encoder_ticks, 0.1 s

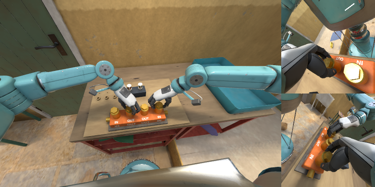R joints 95 58 -100 123 92 -44 -18, 399 -138 115, -1 -1 -100, 19 98 -1, 38, tips 14 20 124, 24 73 125, 7 73 125. L joints 89 25 -91 96 114 -67 -67, 400 14 115, 1 -2 -100, 63 78 -1, 38, tips 17 -20 124, 24 -73 125, 6 -73 125. Torso joints 267. Base. Head -8 51. Camera 159 -10 536, 62 -8 -78, -13 -99 0
3126,2705,906,3447,3089,1543,1839,38,14,20,124,24,73,125,7,73,125,3058,2333,1018,3135,3342,1284,1288,38,17,-20,124,24,-73,125,6,-73,125,267,0,0,2048,1962,2630

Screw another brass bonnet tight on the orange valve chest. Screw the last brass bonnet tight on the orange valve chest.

3032,2735,992,3549,2782,1492,2269,24,18,35,121,23,65,124,7,67,123,3059,2240,1026,3017,3385,1116,1061,23,15,-34,121,23,-66,124,6,-67,123,267,0,0,2048,1963,2629
